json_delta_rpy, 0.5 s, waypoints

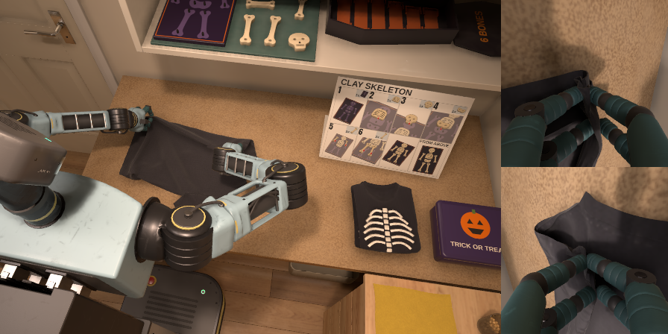R 535 -204 31, 59 1 -81, -81 1 -59, 0, tips 18 -3 130, 19 8 131, -19 20 129, -19 5 127. L 615 157 27, 59 0 -81, 81 0 59, 0, tips 18 9 132, 19 -7 132, -19 5 127, -19 21 130. Base. Camera -107 -388 1164, 47 9 -88, 19 -98 0

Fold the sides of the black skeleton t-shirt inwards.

{"right": {"position": {"x": -19.7, "y": 1.4, "z": -1.1}, "rotation": {"roll": -0.4, "pitch": 2.2, "yaw": 0.6}, "thumb": {"thumb_x": 0.6, "thumb_y": 28.3, "thumb_z": -20.8}, "index": {"index_x": 0.0, "index_y": -41.3, "index_z": -35.3}, "middle": {"middle_x": 0.0, "middle_y": -35.6, "middle_z": -21.2}, "ring": {"ring_x": 0.0, "ring_y": 29.6, "ring_z": -28.1}}, "left": {"position": {"x": -7.6, "y": -2.1, "z": 0.3}, "thumb": {"thumb_x": 0.0, "thumb_y": -31.5, "thumb_z": -21.5}, "index": {"index_x": 0.0, "index_y": 42.8, "index_z": -36.3}, "middle": {"middle_x": 0.0, "middle_y": 30.3, "middle_z": -28.6}, "ring": {"ring_x": 0.0, "ring_y": -38.8, "ring_z": -22.8}}}
